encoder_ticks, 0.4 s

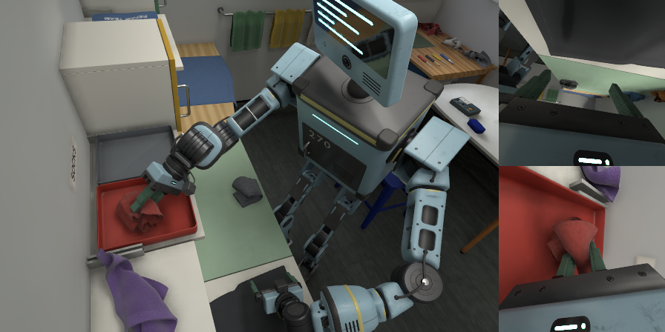R joints 81 10 -28 86 8 -88 119, 718 -174 351, 80 -5 -59, 59 -4 81, 25. L joints 87 34 -83 68 123 -76 -97, 501 134 79, -36 -66 -67, 88 -48 0, 110. Torso joints 443. Base. Camera 854 272 1012, -51 -42 -75, -72 69 10
2973,2157,1735,3029,2143,1049,3397,25,3033,2437,1105,2820,3447,1188,940,110,443,0,0,2048

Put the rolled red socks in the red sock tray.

2977,2156,1738,3028,2146,1045,3396,36,3033,2437,1105,2820,3447,1188,940,110,443,0,0,2048
